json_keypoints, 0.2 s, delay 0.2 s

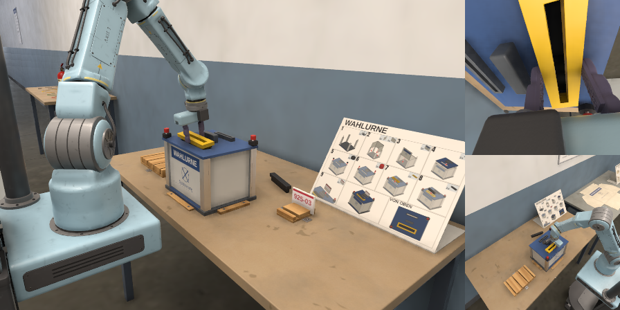R 468 182 1019, 13 2 -99, -99 1 -13, 43. Camera -97 -738 1297, 58 76 -31, 80 -60 1
{"arm": {"points": [453.2, 179.6, 1138.1, 499.5, 182.2, 1023.0, 437.1, 182.5, 1015.1]}}

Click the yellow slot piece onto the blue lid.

{"arm": {"points": [464.0, 180.4, 1131.2, 496.0, 181.3, 1012.6, 442.9, 181.5, 1010.1]}}
